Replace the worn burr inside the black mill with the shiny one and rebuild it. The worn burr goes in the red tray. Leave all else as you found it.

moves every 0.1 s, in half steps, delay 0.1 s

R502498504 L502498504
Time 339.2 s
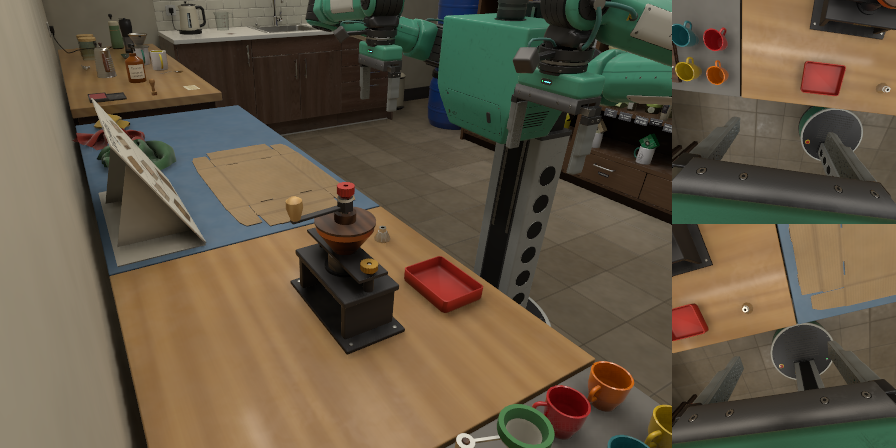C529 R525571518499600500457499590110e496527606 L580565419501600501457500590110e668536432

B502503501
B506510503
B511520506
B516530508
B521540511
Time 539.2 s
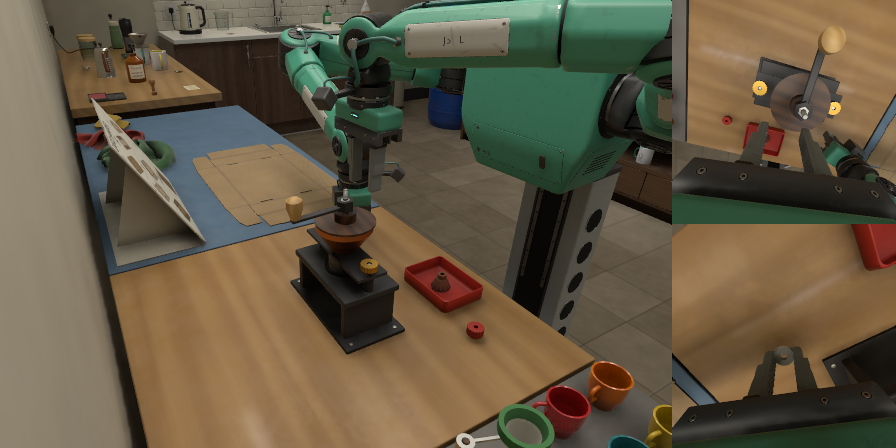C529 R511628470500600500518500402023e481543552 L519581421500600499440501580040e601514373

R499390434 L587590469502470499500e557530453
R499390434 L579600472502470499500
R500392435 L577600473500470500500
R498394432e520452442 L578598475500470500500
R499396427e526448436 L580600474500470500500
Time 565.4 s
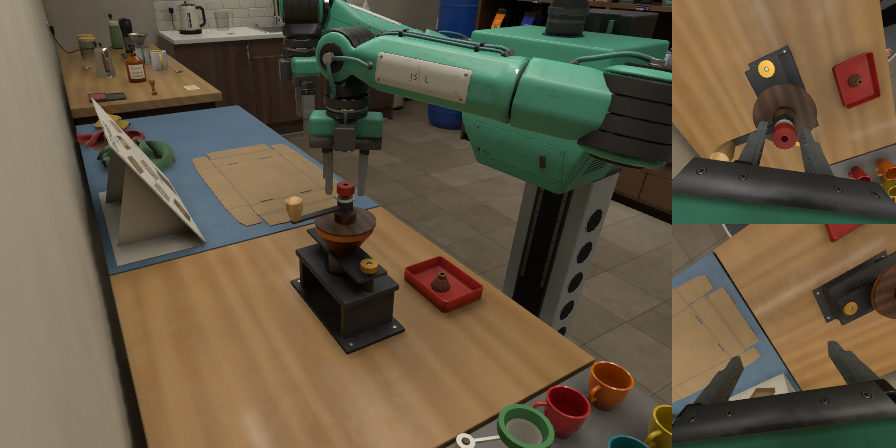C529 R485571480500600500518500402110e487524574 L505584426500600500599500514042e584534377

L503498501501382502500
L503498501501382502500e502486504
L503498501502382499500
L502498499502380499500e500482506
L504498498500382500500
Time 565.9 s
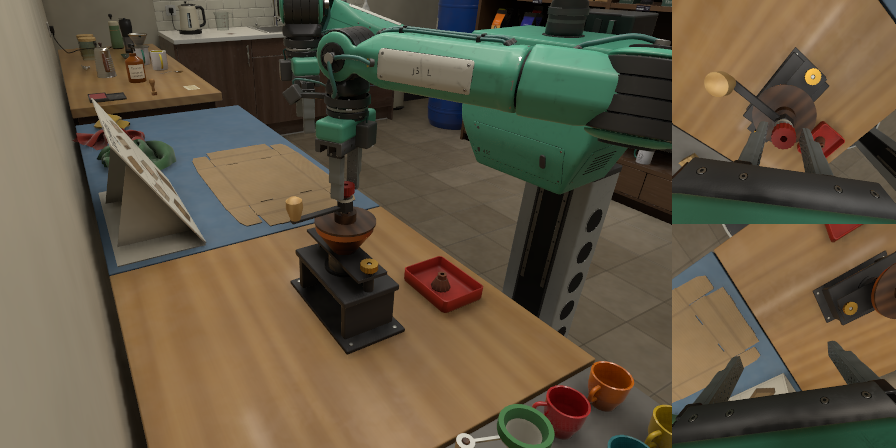C529 R485571480500600500518500402110e487524574 L505584426500600500531500595042e585529378

L504496500501382502500e502480506
L503498501501380502500
L502498499500382500500e499482509
L502498499502382499500
L504498500501382502500e501478508
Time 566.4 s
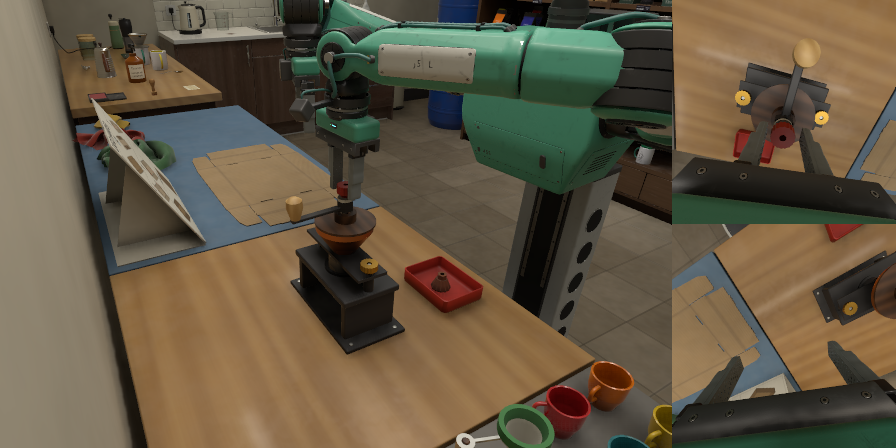C529 R485571480500600500518500402110e487524574 L505584426500600499428501569042e586524379

L504498500501382502500
L504498500501382502500e500478511
L502498499502380499500
L502498499502402499500e498480512
L503498501501436502500
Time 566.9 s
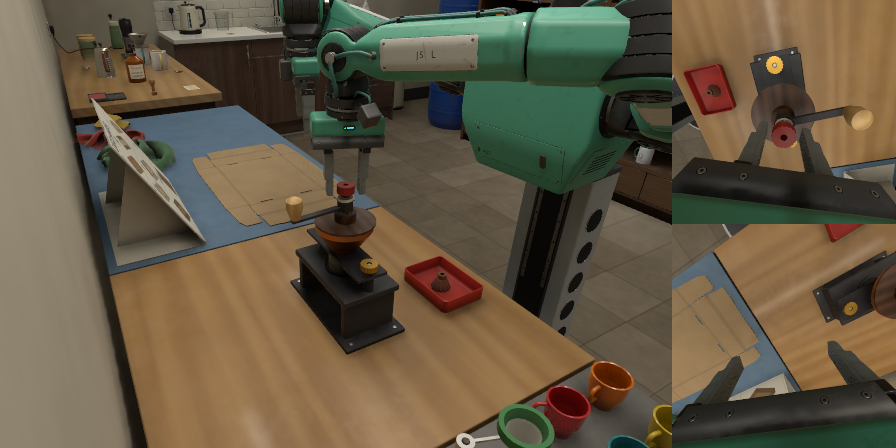C529 R485571480500600500518500402110e487524574 L505584426501600500406501467042e587517382

L504498500498468501460
L504498498500488500460
L502498499500498500469
hold
L502498499501524502500
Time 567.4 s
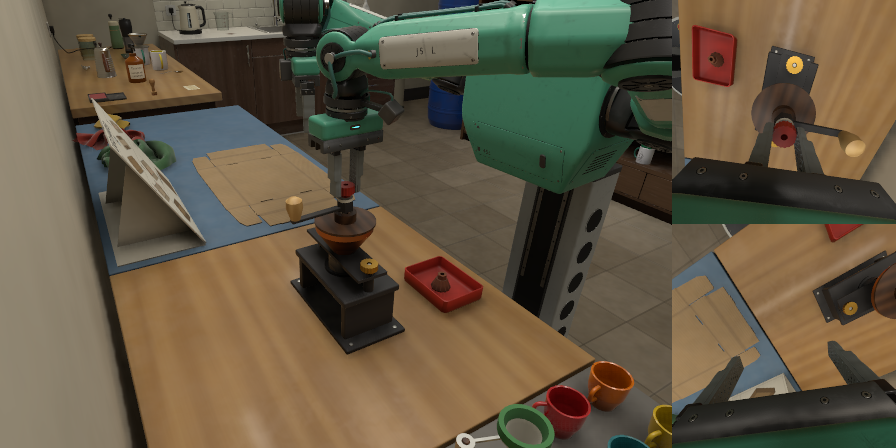C529 R485571480500600500518500402110e487524574 L506584426501600499415500447027e587516382

L502498499500570500500
L502498499500602500500e494526491
L502498499501612502500
L502498499500612500500
L502498499500614500500e493526494
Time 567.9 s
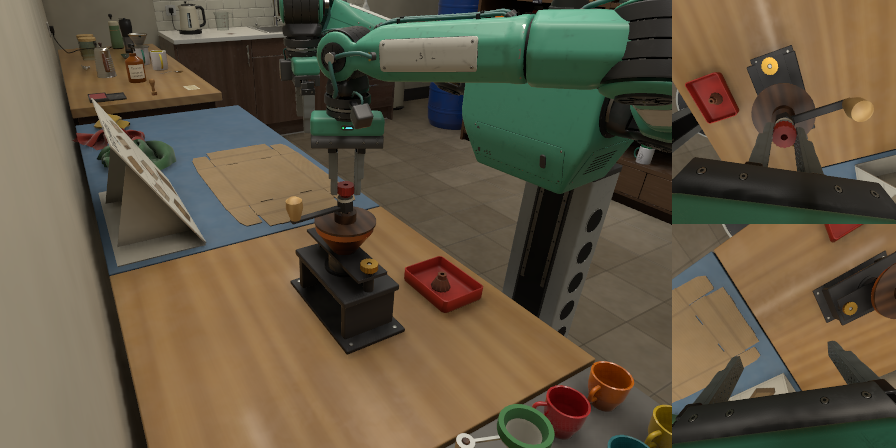C529 R485571480500600500518500402110e487524574 L506584426500600500402500520027e586522380

L502498499500614500500
L500498500498612501500e494522496
L500498500500614500500
L500498500500614500500e492524497
L500498500498614501500
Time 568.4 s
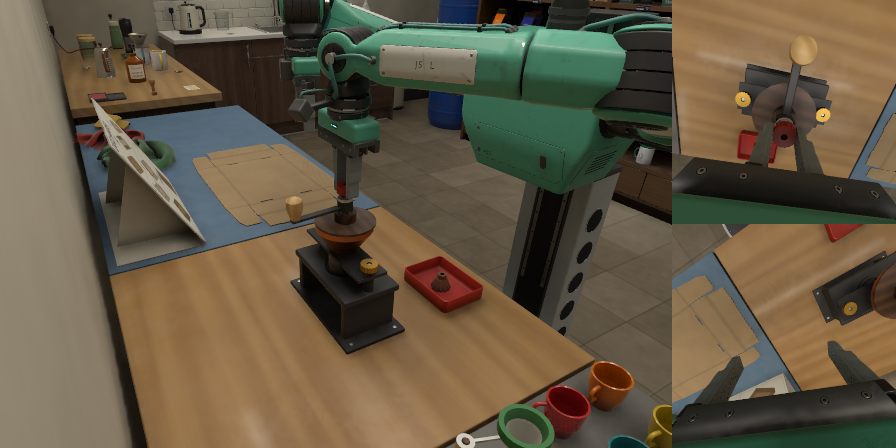C529 R486571480500600500518500402110e487524574 L506584426500600500469500595027e586528378

L500498500498612501500e493520499
L498498501498612501500
L498498501498612501500e494516500
L499498503498614501500
L499498503498614501500e494518500
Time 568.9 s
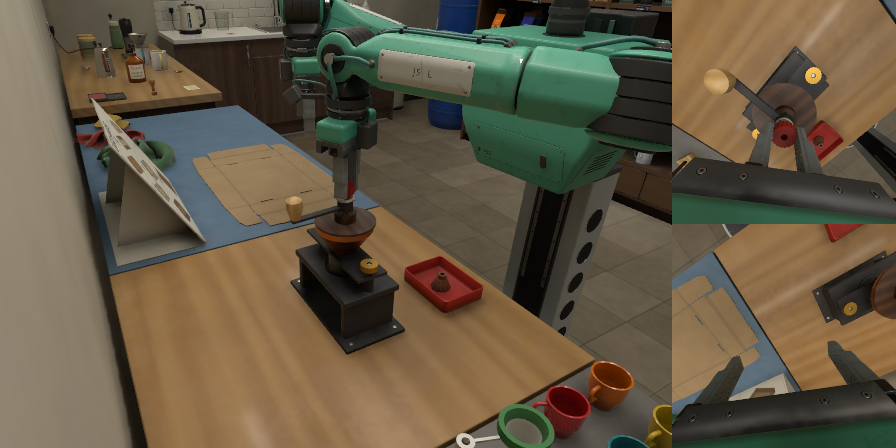C529 R486571480500600500518500402110e487524574 L506584426501600500568499574027e585533377

L501498502499614503500
L501498502499612503500e496514500
L501498502498612501500
L502498504499612503500e493512503
L502498504501614502500
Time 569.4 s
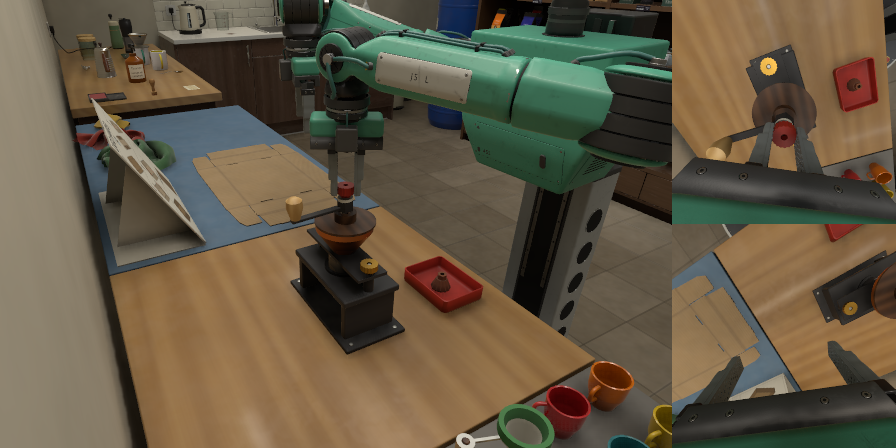C529 R485571480500600500518500402110e487524574 L506584426501600500597499477027e584536376

L502498504500614500500e494512502
L503498503499612503500
L503498503501612502500
L503498503500614500500e494512502
L503498501500612500500
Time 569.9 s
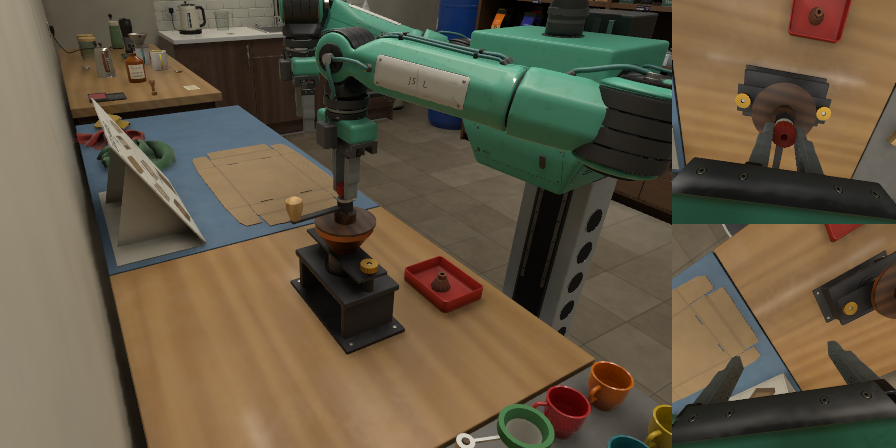C529 R485571480500600500518500402110e487524574 L505584426501600500528500404027e583539376

L503498501500588500500
L504498500500542500500
hold
hold
hold
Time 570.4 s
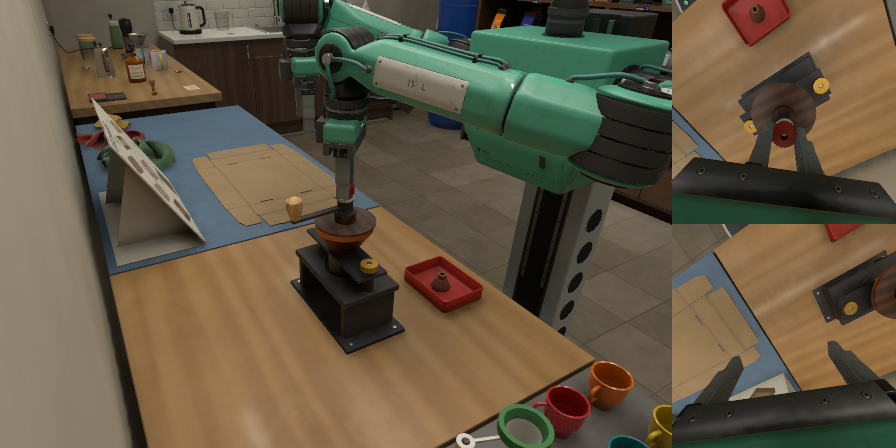C529 R485571480500600500518500402110e487524574 L505584426501600500478500403027e583541376

L504498500500500500515
hold
hold
L502498499
L502500499500474500500e497494503
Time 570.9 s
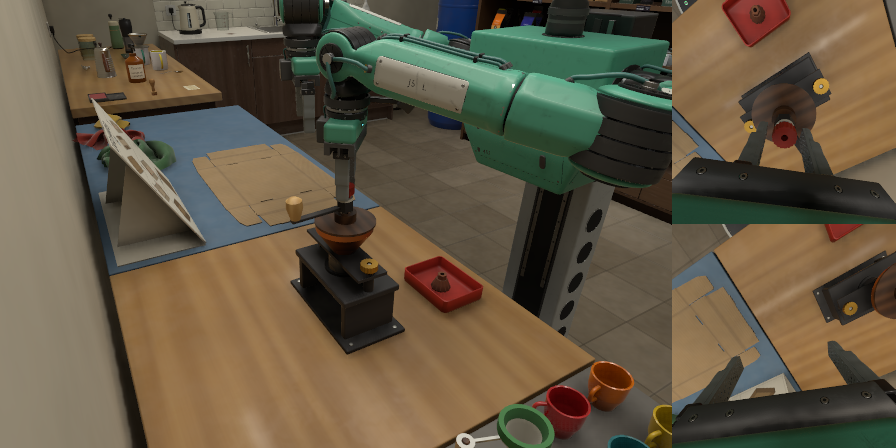C529 R485571480500600500518500402110e487524574 L506584426501600500478500403042e583541376

L502500499501430502500
L502498499501398502500
L503498501500388500500e501492502
L503498501500388500500
L503498501500388500500e503488501
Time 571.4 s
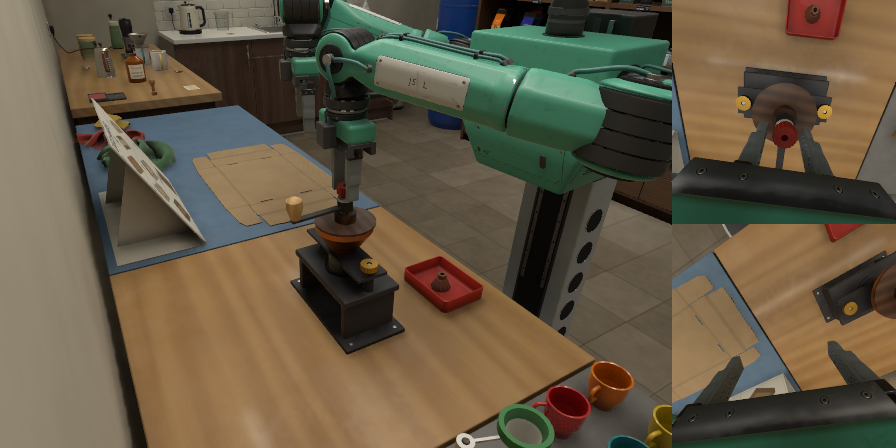C529 R485571480500600500518500402110e487524574 L505584426500600500560500420042e584538376

L504498500500388500500
L504496498500388500500e503490501
L502498499501390502500
L502498499501388502500e500484504
L503498501502388499500
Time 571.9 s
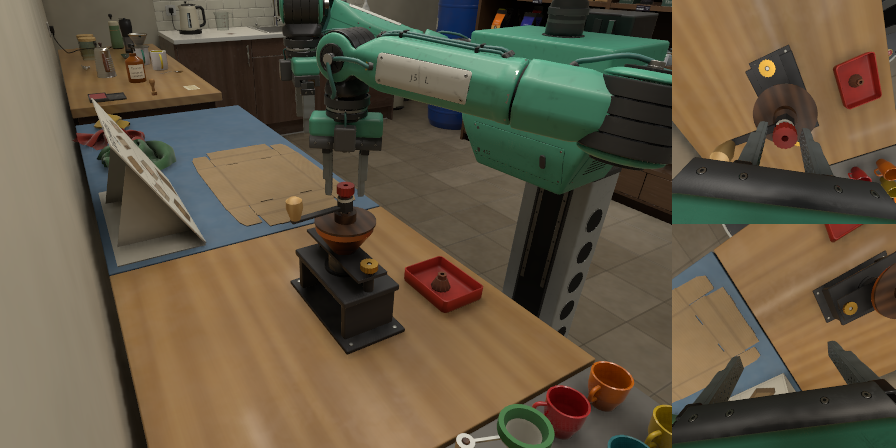C529 R485571480500600500518500402110e487524574 L505584426500600500599500513042e584535377

L504498500502388499500
L504500500500388500500e500486504
L502498499500388500500
L503496501501386502500
L504498498500388500500e500488504
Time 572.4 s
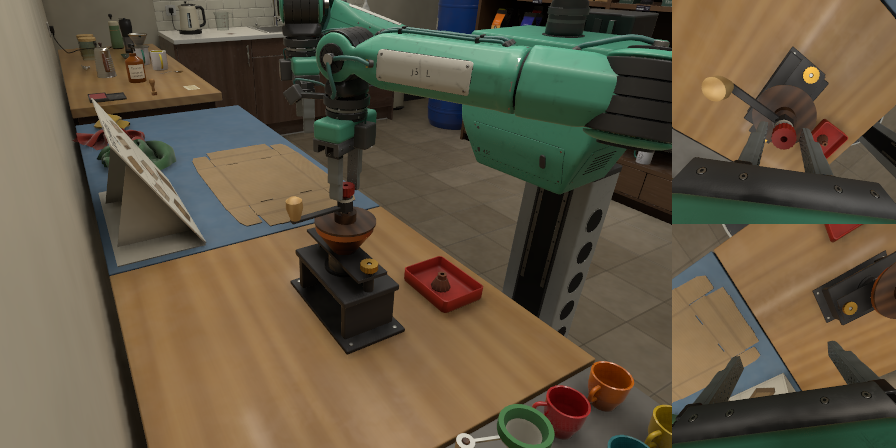C529 R485571480500600500518500402110e487524574 L505584426500600500537500593042e585531377

L504498498500388500500
L503498501501388502500e500482506
L503500501503406501500
L502498499502438499500
L502498499500468500460
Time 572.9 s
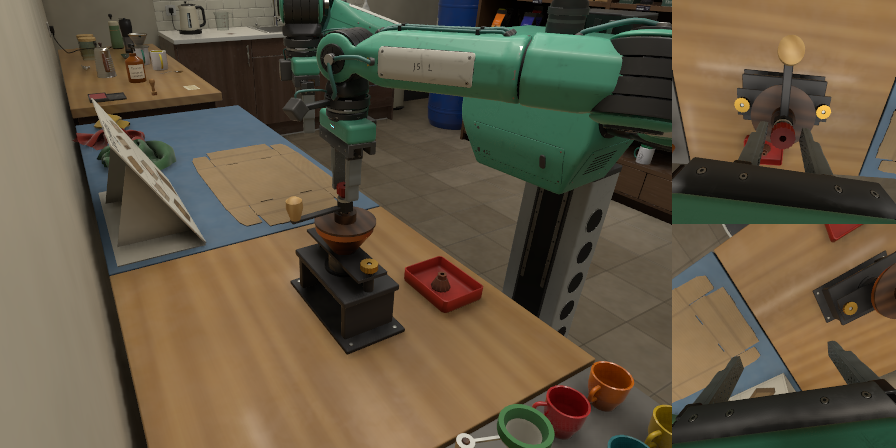C529 R485571480500600500518500402110e487524574 L505584426500600500451500587042e586527378

L503498501500488500460
L504498500500498500460
L503496503501500502473
hold
hold
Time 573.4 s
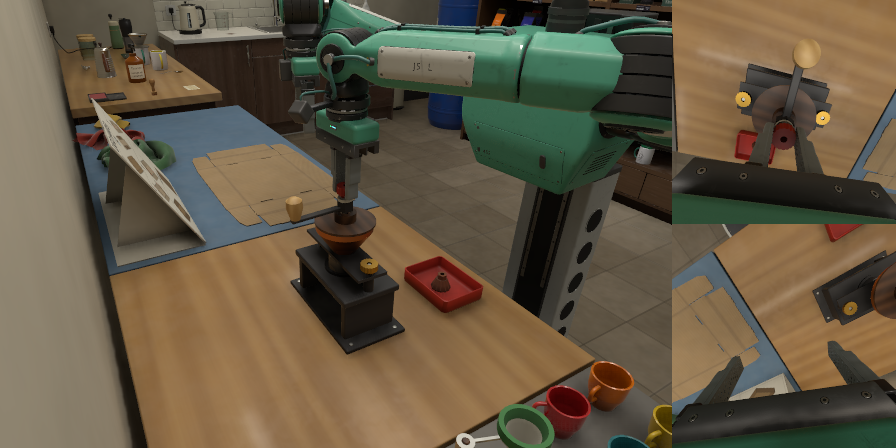C529 R485571480500600500518500402110e487524574 L505584426500600500446500584027e586527378

L503496503500526500500e496504502
L503498503500570500500
L503498501500602500500e497518497
L503498501500612500500
L503498501500612500500e495520498
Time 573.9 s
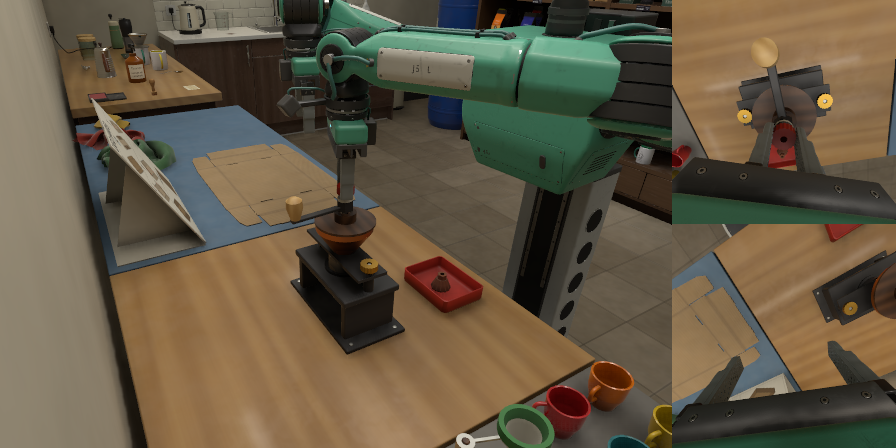C529 R485571480500600500518500402110e487524574 L505584426500600500508500600027e585529378

L503498501500612500500
L503498501500610500500
L502498499500610500500e494514500
L502498499500610500500
L502498499498610501500
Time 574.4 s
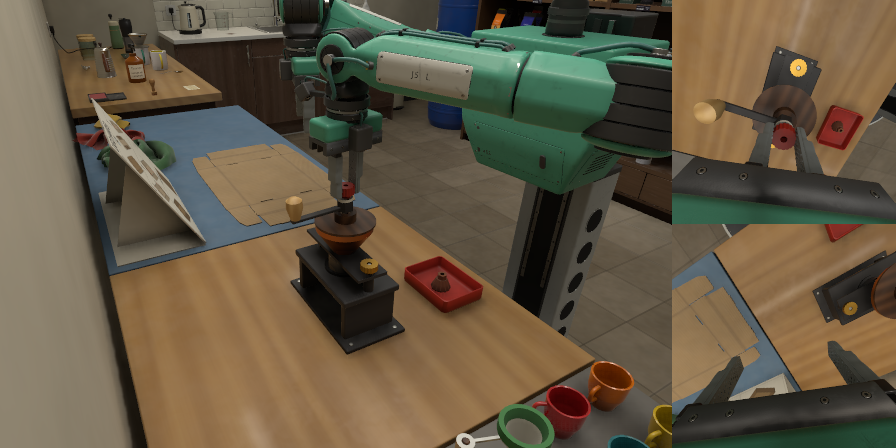C529 R485571480500600500518500402110e487524574 L506584426500600500590500543027e585534377

L502498499498612501500e494516500
L502498499498610501500
L501498497498610501500e494510502
L501498497498612501500
L499498498498610501500
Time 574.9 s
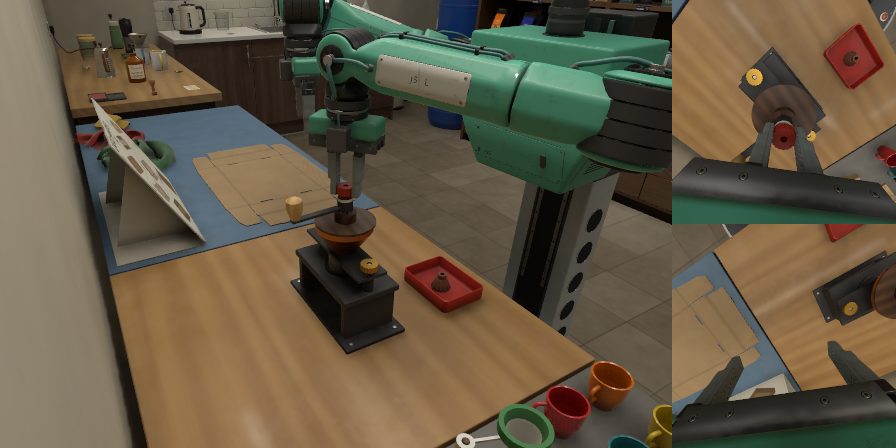C529 R486571480500600500518500402110e487524574 L506584426501600501582500443027e584538376

L499498498498610501500e494510502
L499498498499586503500
L499498498498544501500
L500498500498516501500
hold
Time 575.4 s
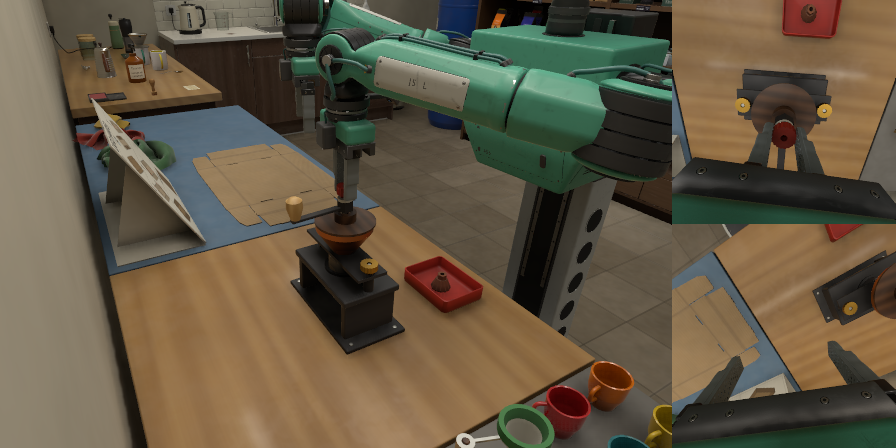C529 R485571480500600500518500402110e487524574 L506584426501600500538500407028e583539376

hold
L503498501501504502514
hold
hold
hold
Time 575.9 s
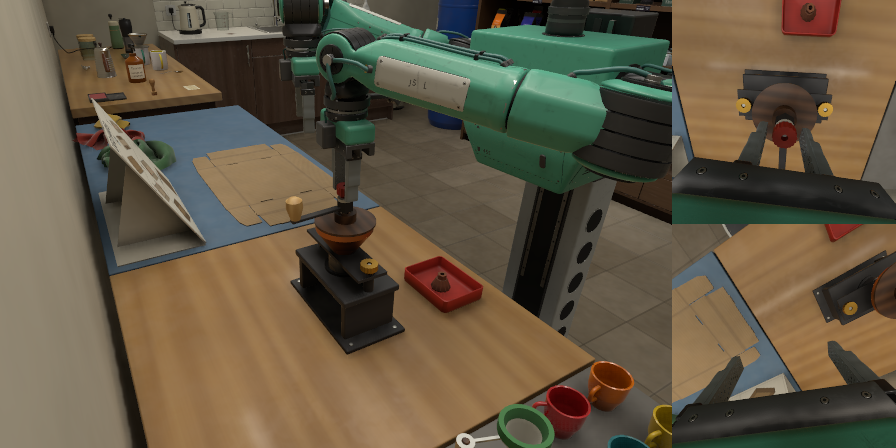C529 R485571480500600500518500402110e487524574 L505584426500600500536500407042e584539376

L506482498
L510456492
L529444475
L556446451e549474467
L579454429500500500540
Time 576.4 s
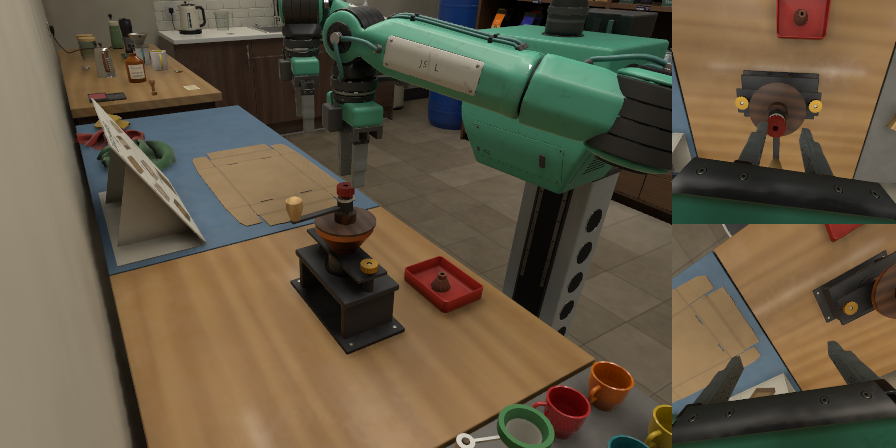C529 R485571481500600500518500402110e487524574 L511574421500600500536500407042e590535372

L589458416500500500540
R504496498 L584464420499500498540
L570470437499500498534e570494465
L545480462
L520490485
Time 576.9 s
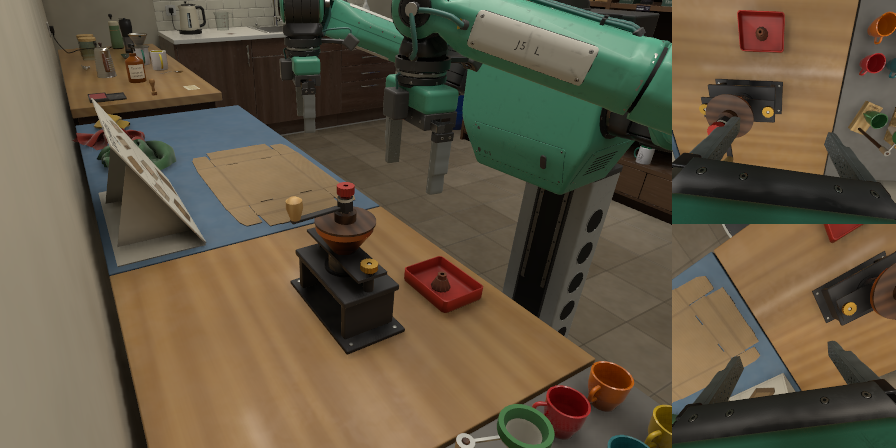C529 R486570480500600500518500402110e487524574 L530566403500600500536500407110e610533361

hold
hold
hold
hold
hold
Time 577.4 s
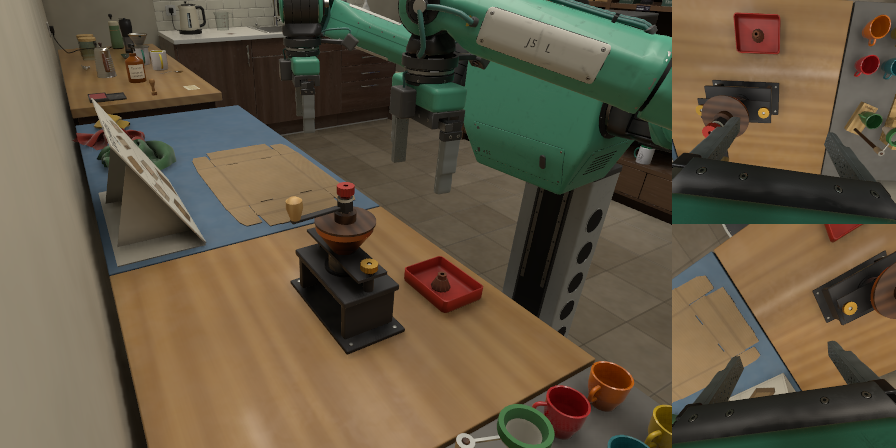C529 R485571480500600500518500402110e487524574 L531566402500600500536500407110e611533361

hold
hold
hold
hold
hold
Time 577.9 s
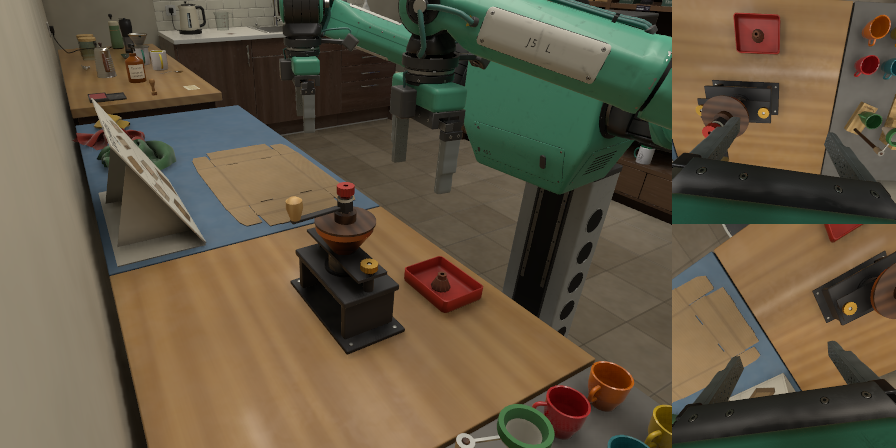C529 R486570480500600500518500402110e487524574 L531566402500600500536500407110e611533361

done
